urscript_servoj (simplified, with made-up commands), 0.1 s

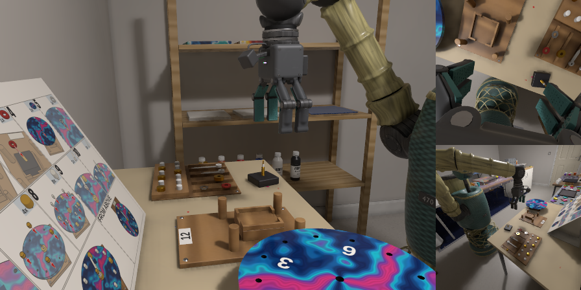R joints 152 14 49 98 -31 -74 52, 634 42 164, 0 0 -100, 0 -100 0, 112. Torso joints 266. Camera 889 598 284, -23 -94 -25, -97 24 -2
servoj([2.6564, 0.2390, 0.8539, 1.7152, -0.5336, -1.2963, 0.9077])
rq_move(0)
set_torso([0.266])

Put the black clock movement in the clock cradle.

servoj([2.6611, 0.2399, 0.8585, 1.7021, -0.5289, -1.3134, 0.9036])
set_torso([0.245])
